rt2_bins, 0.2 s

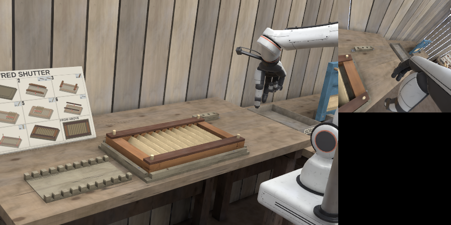R 436 -76 233, 0 0 -100, 49 -87 0, 70, tips 21 21 177, 34 112 178, 9 112 178, -14 57 94, -30 55 85. Base. Camera -585 1319 725, 70 -63 -33, -64 -76 11

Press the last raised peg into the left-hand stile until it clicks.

1 128 128 128 128 128 128 124 128 128 128 128 128 128 128 128 128 128 128 128 128 128 128 128 128 128
